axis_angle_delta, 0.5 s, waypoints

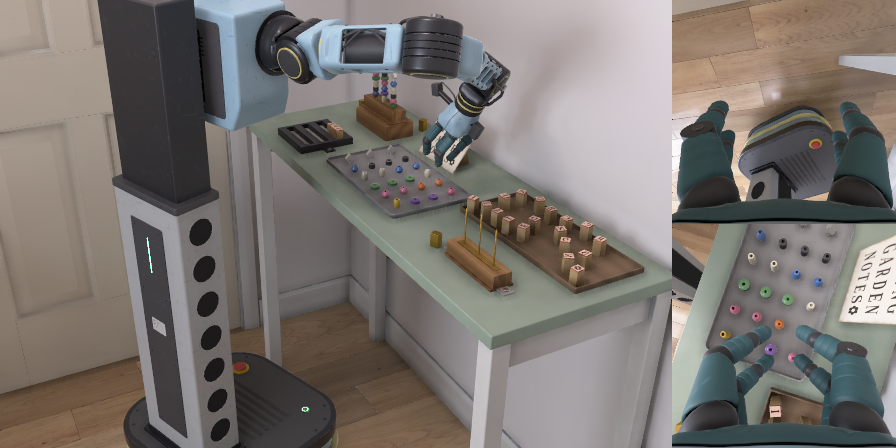R 358 -330 921, 2 48 -88, 100 -4 0, 24, tips 19 -20 131, 19 20 131, -19 19 131, -19 -19 131. L 145 378 464, 0 0 -100, 87 -49 0, 112, tips 19 66 131, 19 -66 131, -19 -66 131, -19 66 131. Base. Camera -978 -1303 1626, 64 61 -47, 69 -73 -1

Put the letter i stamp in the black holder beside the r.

right position: -1.9 -8.9 -3.1; rotation: -0.11 0.06 0.99 3.5; gripper: 2.4; middle: 0.0 0.0 0.0; ring: 0.0 0.0 0.0
left position: 0.0 0.0 0.0
base: 0.0 0.0 0.0
